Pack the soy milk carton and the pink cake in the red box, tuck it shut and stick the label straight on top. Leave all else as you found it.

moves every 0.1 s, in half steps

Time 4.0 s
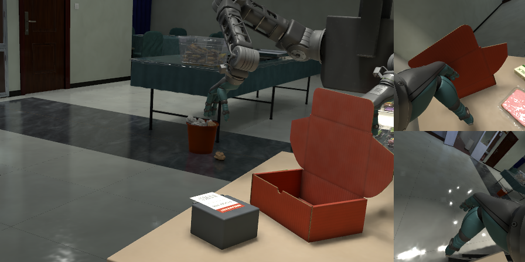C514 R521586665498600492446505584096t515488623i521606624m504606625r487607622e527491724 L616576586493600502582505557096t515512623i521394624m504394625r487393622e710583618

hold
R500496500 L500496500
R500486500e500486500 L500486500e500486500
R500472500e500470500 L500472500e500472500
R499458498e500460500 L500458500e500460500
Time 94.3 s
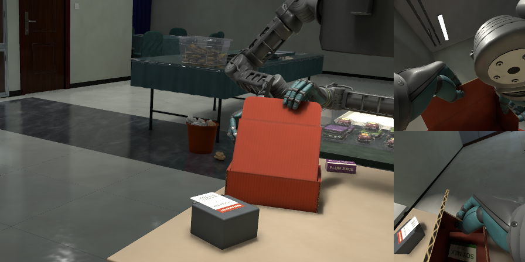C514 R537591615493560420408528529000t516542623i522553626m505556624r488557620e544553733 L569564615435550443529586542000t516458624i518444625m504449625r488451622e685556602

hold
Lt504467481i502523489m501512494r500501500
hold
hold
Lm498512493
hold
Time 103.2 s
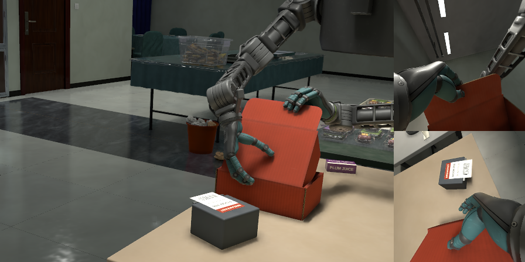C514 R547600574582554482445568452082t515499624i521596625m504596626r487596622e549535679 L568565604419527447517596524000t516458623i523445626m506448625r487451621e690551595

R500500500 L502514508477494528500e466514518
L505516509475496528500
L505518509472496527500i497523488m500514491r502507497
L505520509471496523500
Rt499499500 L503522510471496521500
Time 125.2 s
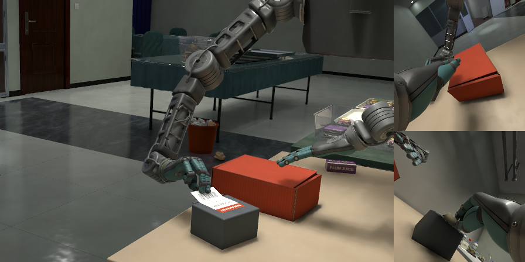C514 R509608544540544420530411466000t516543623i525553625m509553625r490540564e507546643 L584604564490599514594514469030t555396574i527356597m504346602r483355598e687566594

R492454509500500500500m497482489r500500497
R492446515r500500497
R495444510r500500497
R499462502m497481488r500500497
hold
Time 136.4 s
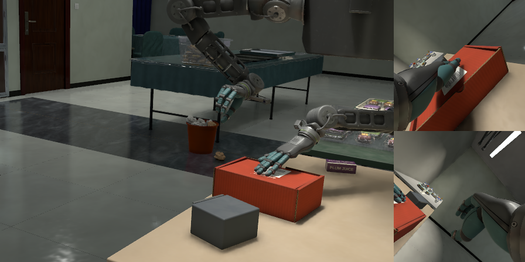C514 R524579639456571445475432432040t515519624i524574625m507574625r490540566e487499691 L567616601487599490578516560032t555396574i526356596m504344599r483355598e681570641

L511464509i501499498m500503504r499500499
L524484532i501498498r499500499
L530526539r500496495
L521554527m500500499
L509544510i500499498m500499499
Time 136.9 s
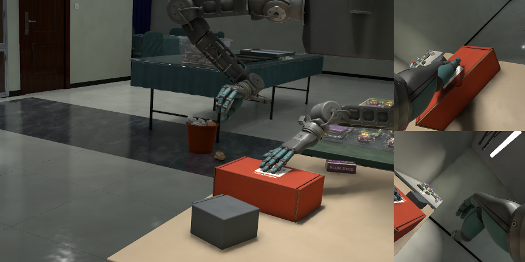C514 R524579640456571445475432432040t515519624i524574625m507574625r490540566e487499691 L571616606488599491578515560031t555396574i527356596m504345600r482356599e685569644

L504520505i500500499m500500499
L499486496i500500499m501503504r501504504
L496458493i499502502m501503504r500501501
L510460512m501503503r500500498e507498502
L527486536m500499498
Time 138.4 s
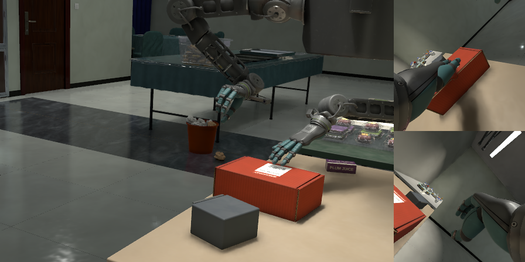C514 R524579639456571445475432432040t515519624i524574625m507574625r490540566e487498691 L579611617489599492579514560029t555396574i526357596m504348603r483359602e694566652

L507540508
L506540507
L507544510m500499499r499497496
L510548512i500501501
L511542509i501501502
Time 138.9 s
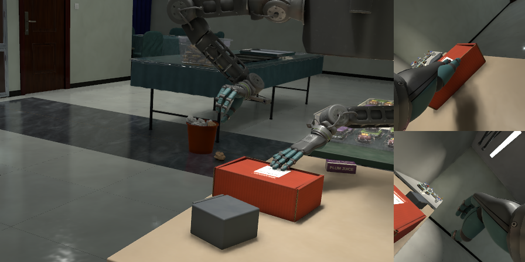C514 R524579639456571445475432432040t515519624i524574625m507574625r490540566e487498691 L580620619485598489578519560034t555396574i526354593m503341594r482352593e696565652

Li501504505m502505507r501504504
Lm502507509r501505505
Li501506508m502508510r501505505
Lm502509511r500506505
Li501507509m502510512
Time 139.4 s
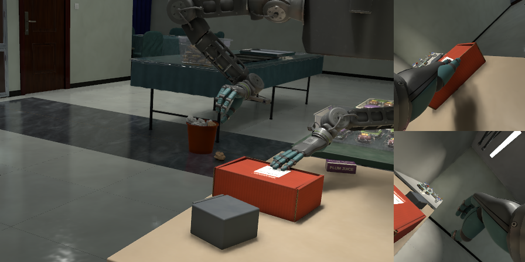C514 R524579639456571445475432432040t515519624i524574625m507574625r490540566e487499691 L580621619483598487578521560035t555396574i526352591m504340593r482350591e697565652

Li502506508m502513514
L509524508i502507509m502514516r500505505
R503500503 Lm502516517r500506506
R504502505 Li502508510m502516518r500506507
Li502509510m502517519r500507508
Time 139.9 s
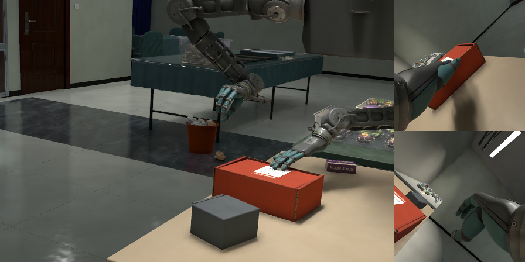C514 R524579639456571445475432432040t515519624i524574625m507574625r490540566e488499691 L580621619483598488578521559034t555396574i527353592m504341594r482352591e697565652

Li502509510m503518519r500507509
Li501509510m502518519r500507509
Li501510511m502518519r500507509
Li501511512m502519520
Li501511512r500507509
L511524507i501511511m502519520r500507509
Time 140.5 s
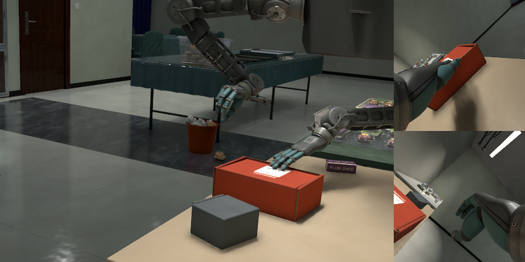C514 R524579640456571445475432432040t515519624i524574625m507574625r490540566e488499691 L580620619482598487577522559032t555396574i527355595m504343597r482354594e697565652

L510516505m502519518r500507508
L507506504m502520519r500508509
L507500502i500509508
L504496499r500506506
L503492497i499504504r499503503
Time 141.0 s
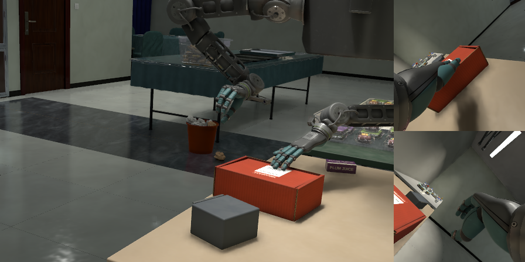C514 R524579640456571445475432432040t515519624i524574625m507574625r490540566e488499691 L580617619484598488578520560025t555396574i528362602m506349605r483360602e697565652

L501488496r499503503
L501482496m500513511r499498498
L498472492i499494494m499508507r500494494
L497456490i500492492m498504503r500493493
L498438486m498496497r500495495
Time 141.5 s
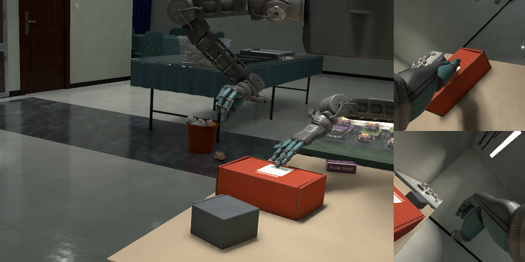C514 R524579640456571445475432432040t515519624i524574625m507574625r490540566e488499691 L580610617488599491579515560020t555396574i527360601m506362616r482357600e695565652

L498424486i500496496m499488489e489504497
L500420485m499487488e486504496
L500420485m500490490
L501438489
L501468496
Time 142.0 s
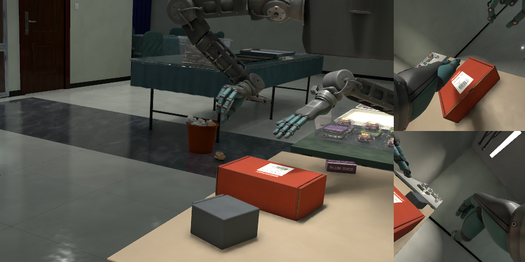C514 R524579640456571445475432432040t515519624i524574625m507574625r490540566e488499691 L580591613489599492579514560029t555396574i527356597m504347603r482355598e691566652

hold
L500502500
hold
hold
hold
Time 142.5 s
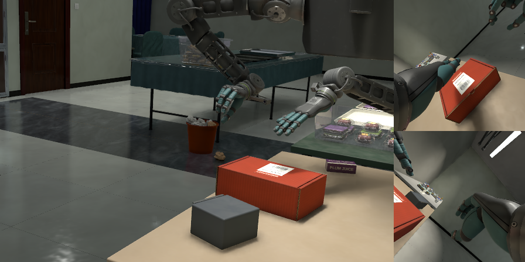C514 R524579640456571445475432432040t515519624i524574625m507574625r490540566e488499691 L580590613489599492579514560030t555396574i527356597m504347602r482355598e691566652

hold
hold
hold
hold
hold
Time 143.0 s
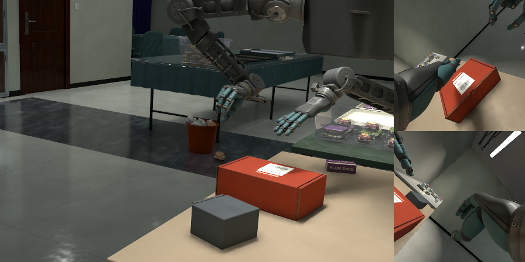C514 R524579640456571445475432432040t515519624i524574625m507574625r490540566e488499691 L580590613489599492579514560030t555396574i527356597m504347602r482355598e691566652

done
